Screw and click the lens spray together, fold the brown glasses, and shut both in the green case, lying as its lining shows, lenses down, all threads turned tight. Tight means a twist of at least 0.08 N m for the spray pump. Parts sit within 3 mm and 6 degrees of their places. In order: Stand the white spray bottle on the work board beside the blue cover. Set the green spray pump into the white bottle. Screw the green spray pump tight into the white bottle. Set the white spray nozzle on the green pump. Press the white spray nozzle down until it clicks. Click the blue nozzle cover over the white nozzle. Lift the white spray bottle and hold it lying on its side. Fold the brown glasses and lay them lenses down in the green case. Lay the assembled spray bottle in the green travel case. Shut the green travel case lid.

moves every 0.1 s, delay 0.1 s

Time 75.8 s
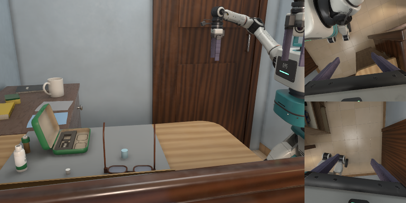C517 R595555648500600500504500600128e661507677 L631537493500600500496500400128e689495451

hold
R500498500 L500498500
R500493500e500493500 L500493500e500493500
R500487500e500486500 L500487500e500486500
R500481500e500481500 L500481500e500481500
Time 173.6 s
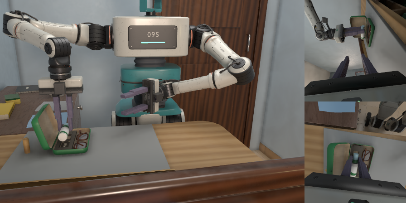C517 R429587452500600500599501517022e375504502 L476569464439500421499600500050e584545492

R501503500
R501509500501501500500
R500514500
R500513500
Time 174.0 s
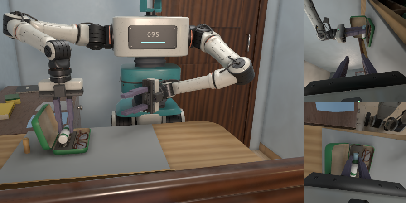C517 R429591452500600501599500516022e375505501 L476569464439500421499600500050e584545492

R501510501
R500505500
R500502500500500500510
R500500500500500500505
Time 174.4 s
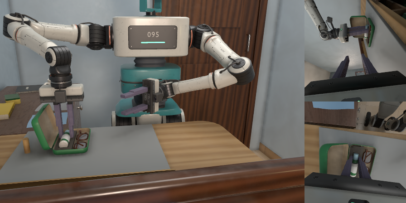C517 R429594452500600501599500516022e376506500 L476569464439500421499600500050e584545492

hold
hold
hold
hold
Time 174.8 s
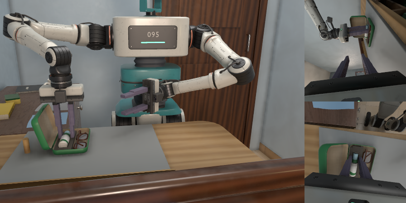C517 R429594452500600501599500516027e376506500 L476569464439500421499600500050e584545492

hold
hold
R500494500
R500485500
R497472499
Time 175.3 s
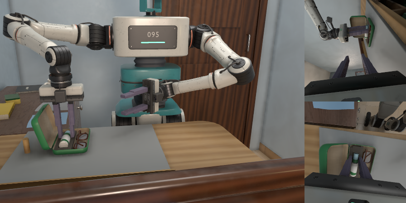C517 R429592452500600500599500516027e375505501 L476569464439500421499600500050e584545492

R494460498
R490452496e497487509
R487449494500500500473e498485509
R482452492
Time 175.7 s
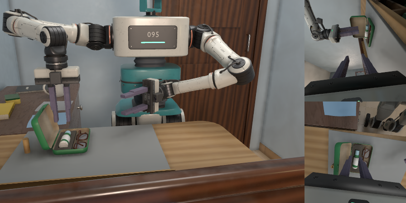C517 R426573450500600500599500516027e374501505 L476569464439500421499600500050e584545492

R477459491
R467473487
R460490483500499501500
R464509484
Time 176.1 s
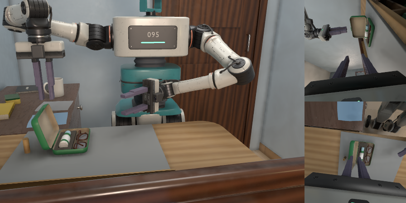C517 R414558445501600500599499516000e372500508 L476569464439500421499600500050e584545492

R473525488
R485536494
R496540498
R504531500e500505498
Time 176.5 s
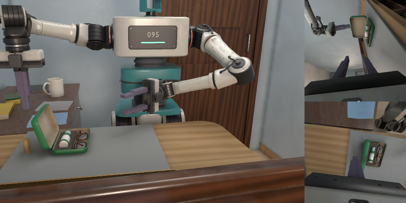C517 R404570441500600500599500517000e371505508 L476569464439500421500600500050e584545492

R509518501e501500498
R513503502e502498497
R516494503e503496496
R518489503e503493497
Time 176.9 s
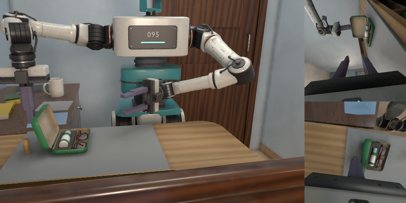C517 R408576442500600500599500517000e372504507 L476569464439500421500600500050e584545492

R519488503
R521492504
R523496504
R525501505
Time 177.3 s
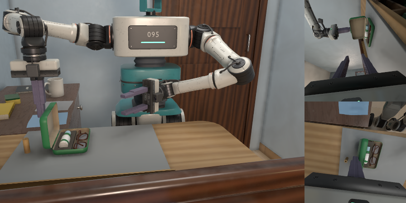C517 R417572443499600500599501517000e374501504 L476569464439500421499600500050e584545492

R525505504
R522508504
R519508503
R514506502
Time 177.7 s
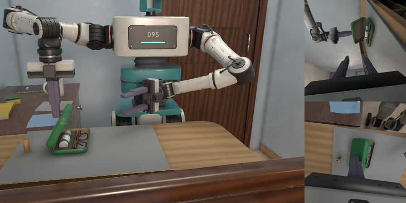C517 R427574445499600500599501517000e377500500 L476569464439500421499600500050e584545492

R508504502
R503502501
hold
hold
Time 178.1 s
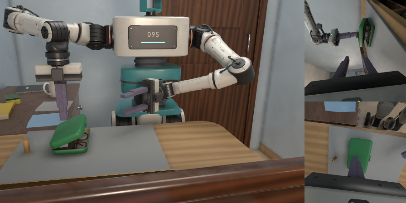C517 R430576446500600500599500517000e378500499 L476569464439500421499600500050e584545492

hold
R500499500500500500540
R500496500500500500540
R500490500500500500540
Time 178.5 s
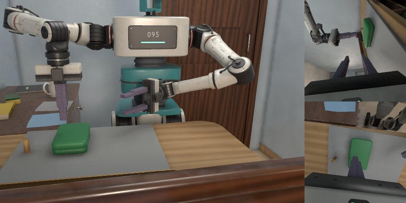C517 R430575446500600500599500517000e378500499 L476569464439500421499600500050e584545492

R500481500500500500540
R500474500500500500539
R500472500e502487503
R500472500e503488502
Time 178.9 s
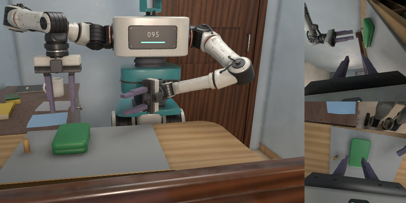C517 R430566446500600500599500517060e378497500 L476569464439500421499600500050e584545492

R500479500e502493501
R500488500
R500494499
hold
